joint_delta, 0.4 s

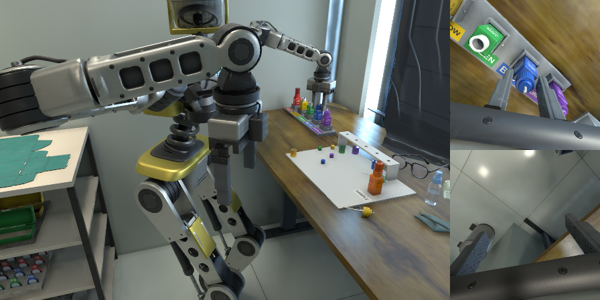R joints 33 101 -15 128 -71 99 -145, 282 -370 287, 0 0 -100, 0 100 0, 110. L joints 54 98 -77 83 98 -68 -129, 289 612 92, 0 0 -100, 92 -40 0, 34. Torso joints 385. Base. Camera 451 -810 569, -36 82 -44, 92 38 -3

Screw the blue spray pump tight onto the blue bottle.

R500500499500500500500500 L479501520499505501999500 B500500500
